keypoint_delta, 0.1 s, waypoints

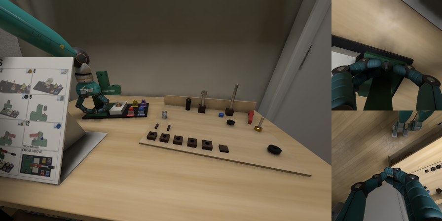R 353 -69 -76, 0 100 0, -80 -1 60, 0, tips 0 -7 145, 12 3 146, -12 3 146. L -332 239 473, -1 100 6, -95 1 -32, 23, tips 0 21 130, 12 -19 131, -12 -19 131. Base. Head 37 26. Camera 267, 0 44 90, 100 0 0

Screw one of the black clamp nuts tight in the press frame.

R499500500505499497498500503t500501500i500499499m500499499 L500490500496501497505501500t500500500i500499500m500498499 B500500500 E498498
